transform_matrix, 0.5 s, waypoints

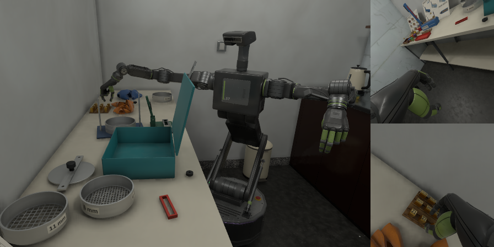R 360 -762 72, -1 0 -100, 59 -81 0, 13, tips 15 27 125, 15 66 125, 6 44 74, -10 40 66, -22 39 60. L 501 475 114, 0 0 -100, -100 -5 0, 40, tips 15 -19 125, 24 -74 126, 6 -74 125, -10 -40 66, -21 -39 60. Base. Camera 1446 423 477, -82 -46 -34, -49 87 3
right matrix: 0.808 0.589 -0.007 0.360 0.589 -0.808 -0.001 -0.762 -0.006 -0.004 -1.000 0.072; gripper: 0.013; thumb: 0.015 0.027 0.125; index: 0.015 0.066 0.125; middle: 0.006 0.044 0.074; ring: -0.010 0.040 0.066; little: -0.022 0.039 0.060
left matrix: 0.046 -0.999 0.002 0.501 -0.999 -0.046 0.000 0.475 0.000 -0.002 -1.000 0.114; gripper: 0.040; thumb: 0.015 -0.019 0.125; index: 0.024 -0.074 0.126; middle: 0.006 -0.074 0.125; ring: -0.010 -0.040 0.066; little: -0.021 -0.039 0.060
base: 0.000 0.000 0.000

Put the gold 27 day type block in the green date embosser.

right matrix: 0.808 0.589 -0.008 0.367 0.589 -0.808 -0.001 -0.765 -0.006 -0.004 -1.000 0.035; gripper: 0.005; thumb: 0.014 0.034 0.125; index: 0.015 0.061 0.126; middle: 0.006 0.043 0.074; ring: -0.011 0.040 0.066; little: -0.021 0.039 0.060
left middle: 0.006 -0.075 0.125; little: -0.021 -0.039 0.059
